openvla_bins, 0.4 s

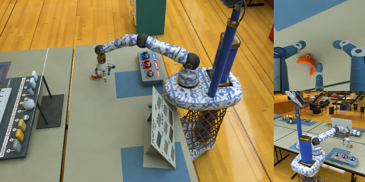R -254 -112 1910, 2 70 72, -70 52 -49, 73, tips 0 -44 147, 39 22 147, -39 22 147. Base. Camera 2166, -1 -69 -73

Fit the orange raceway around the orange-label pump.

121 134 125 128 130 128 131 128 128 128 128 128 128 128 128 128 128 128 128
